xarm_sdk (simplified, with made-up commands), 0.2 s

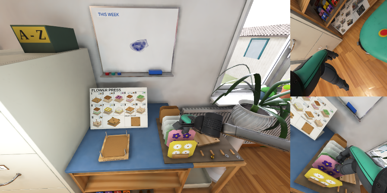R 480 -219 979, 16 -1 -99, 99 -2 16, 0, tips 15 41 124, 23 54 125, 6 54 125, -10 40 58, -21 40 52. L 50 374 457, -34 19 -92, -94 -2 34, 96, tips 15 12 123, 21 -106 124, 4 -106 125, -13 -107 122, -28 -104 102. Base. Head -3 26. Camera 119 -5 1393, 87 -5 -50, -6 -100 0
right.set_servo_cartesian([479.7, -219.1, 978.9, 170.7, 0.3, 88.5])
right.set_gripper_position(0)
right.move_thumb(14.8, 40.6, 123.9)
right.move_index(23.2, 53.9, 125.1)
right.move_middle(5.6, 54.1, 124.6)
right.move_ring(-9.6, 40.3, 57.8)
right.move_little(-21.1, 40.1, 52.4)
left.set_servo_cartesian([50.0, 374.4, 456.7, 159.5, 10.6, -93.0])
left.set_gripper_position(850)
left.move_thumb(15.0, 12.0, 123.1)
left.move_index(21.1, -105.7, 124.2)
left.move_middle(4.0, -106.2, 125.3)
left.move_ring(-12.6, -106.9, 121.5)
left.move_little(-28.2, -104.4, 102.2)
base.move(0.0, 0.0, 0.0)
head.move(-3.4, 26.3)

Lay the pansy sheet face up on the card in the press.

right.set_servo_cartesian([480.8, -218.1, 1028.6, 170.8, 0.3, 88.6])
right.set_gripper_position(3)
right.move_thumb(17.1, 53.0, 118.7)
right.move_index(21.8, 46.8, 122.3)
right.move_middle(6.1, 48.8, 122.1)
right.move_ring(-10.4, 41.0, 56.5)
right.move_little(-21.1, 40.8, 51.0)
base.move(0.1, 0.2, 0.0)
